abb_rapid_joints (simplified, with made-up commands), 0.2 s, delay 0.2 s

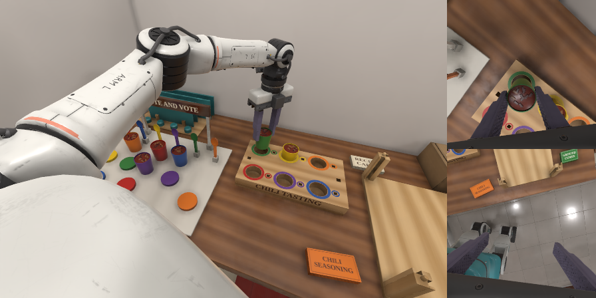R joints 156 55 -113 114 -44 106 -122, 300 -250 386, 0 0 -100, 0 -100 0, 128. L joints 99 30 -112 49 -72 82 -94, 615 312 113, -1 0 -100, 94 -35 0, 53. Torso joints 371. Base. Head 43 42. Camera 131 56 526, 54 50 -67, 68 -74 0
T_ROB_R: MoveAbsJ [155.7,54.9,-112.6,113.6,-43.9,106.0,-122.1], v10, fine, tool0;
T_ROB_R: g_MoveTo 128.0;
T_ROB_L: MoveAbsJ [98.7,29.9,-112.4,49.4,-72.2,81.8,-93.9], v10, fine, tool0;
T_ROB_L: g_MoveTo 52.8;
Set_torso [370.8];
Set_base [0.0,0.0,0.0];
Set_head [42.6,42.4];

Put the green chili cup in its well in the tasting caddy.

T_ROB_R: MoveAbsJ [155.7,54.9,-112.6,113.7,-43.9,106.0,-122.1], v10, fine, tool0;
T_ROB_L: MoveAbsJ [96.8,29.9,-112.4,49.0,-72.6,80.0,-94.2], v80, fine, tool0;
T_ROB_L: g_MoveTo 49.9;
